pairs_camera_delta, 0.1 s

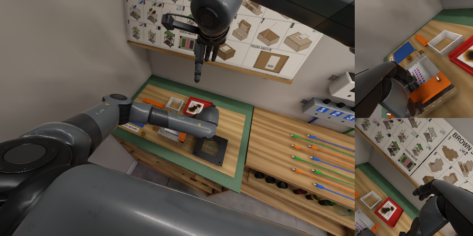R 77 -169 424, 0 56 83, 27 -80 54, 96, tips 17 -13 122, 29 106 123, 6 107 125, -18 107 121. L 49 54 725, 2 55 83, 91 34 -25, 26, tips 17 -24 124, 25 -67 124, 6 -67 124, -14 -43 57. Base. Head 16 56. Camera 710, 0 -56 -83

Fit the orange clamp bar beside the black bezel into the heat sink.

R: position x=+0 y=+0 z=+0 | L: position x=+0 y=+3 z=+4 rotation rx=+0.1 ry=-0.1 rz=-0.1 grip=-15 thumb thumb_x=+3 thumb_y=-26 thumb_z=-8 index index_x=-1 index_y=+13 index_z=-4 middle middle_x=+0 middle_y=+13 middle_z=-5 ring ring_x=+0 ring_y=+0 ring_z=+0 | base forward=+0 left=+0 turn_left=+0.0
